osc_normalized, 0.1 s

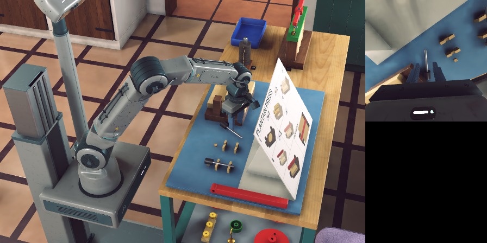R 487 300 70, -3 2 -100, -46 -89 -1, 34. Base. Camera 813 -1171 1398, -26 71 -66, 95 31 -4

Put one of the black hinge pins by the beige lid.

[0.005, -0.003, -0.053, 0.000, 0.000, 0.000, 0.44, 0.000, 0.000, 0.000]
